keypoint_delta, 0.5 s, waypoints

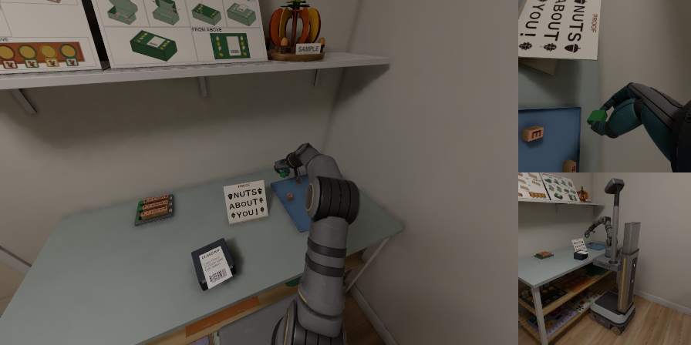R 110 520 659, 20 91 37, -88 0 47, 11, tips 13 23 104, 13 54 105, 6 38 53. Base. Camera 676, 0 61 79, 100 0 0

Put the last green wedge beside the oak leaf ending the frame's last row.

R342459505516499474545500476t501510497i501491498m500500500 B500500500
